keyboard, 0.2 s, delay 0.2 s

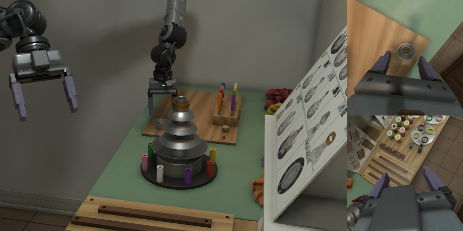R -248 364 870, 31 77 -56, -88 0 -48, 94. L -26 642 1547, 0 100 -1, -100 0 -8, 74. Camera 1561, 1 39 92, 100 -2 0

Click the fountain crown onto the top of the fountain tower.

L> f19
